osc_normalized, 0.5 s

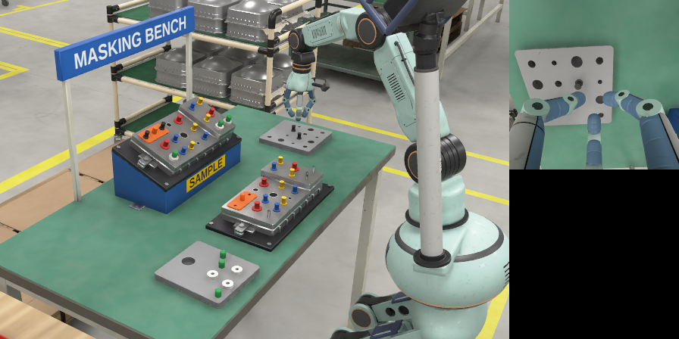R 471 -221 119, -1 1 -100, 54 84 0, 26, tips 0 -21 146, 18 11 146, -18 11 146. Base. Camera -379 1573 949, 43 -77 -46, -86 -51 4

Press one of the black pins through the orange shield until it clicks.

[0.026, -0.173, -0.311, 0.006, 0.000, -0.094, 0.63, 0.000, 0.000, 0.000, 0.000, 0.000, 0.000, 0.000, 0.000, 0.000, 0.000, 0.000, 0.000]
